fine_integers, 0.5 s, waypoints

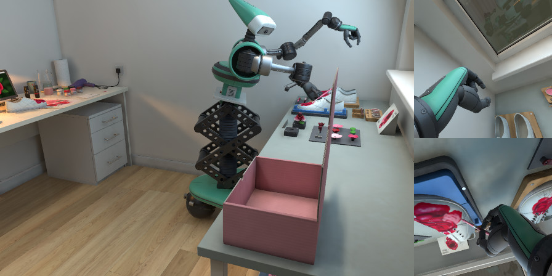R 512 6 71, 52 -85 -8, 44 35 -83, 0, tips 18 35 106, 19 53 108, 7 44 66, -10 42 59, -22 41 54. L 699 126 366, 35 0 -94, -94 1 -35, 13, tips 15 -27 124, 15 -67 125, 6 -43 74, -10 -40 66, -21 -39 60. Base. Camera 51 -1978 519, -10 94 -34, 99 10 -2
51216,617,7074,312,18852,-14684,0,1793,3503,10594,1950,5294,10793,670,4414,6624,-981,4178,5927,-2179,4081,5368,69901,12589,36555,-20116,20395,-3589,1345,1531,-2657,12383,1506,-6662,12534,643,-4342,7384,-988,-3997,6620,-2105,-3927,5954,0,0,0

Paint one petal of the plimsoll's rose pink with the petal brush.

51116,168,7748,1016,18840,-14229,0,1859,3706,10511,1994,4973,10591,671,4415,6638,-987,4222,5813,-2155,4082,5377,69911,12561,36456,-20119,20397,-3586,1370,1531,-2672,12381,1485,-6685,12569,643,-4357,7321,-994,-3988,6615,-2159,-3928,5941,-13,37,5
